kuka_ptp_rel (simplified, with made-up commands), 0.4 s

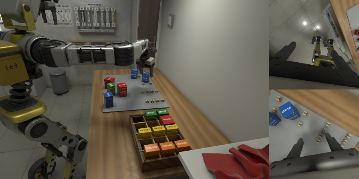R joints 98 66 -100 85 -94 73 24, 530 -419 136, 29 -3 -96, -8 -100 0, 69. L joints -9 139 42 101 144 -100 39, 325 240 411, 0 0 -100, 0 -100 0, 110. Torso joints 373. Base. Camera -294 -850 507, 75 47 -47, 55 -83 4

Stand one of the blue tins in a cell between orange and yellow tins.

R: PTP_REL {A1 -4.73, A2 -21.38, A3 3.48, A4 -27.00, A5 4.70, A6 -3.12, A7 -15.57}
